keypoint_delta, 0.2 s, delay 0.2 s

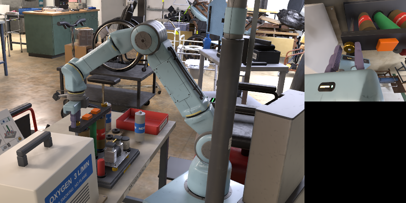R -268 495 1190, 1 100 -1, 17 1 99, 34. Base. Camera 735, 1 32 95, 100 -4 0

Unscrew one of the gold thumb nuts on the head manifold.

R500500499502500513498500489 B500500500
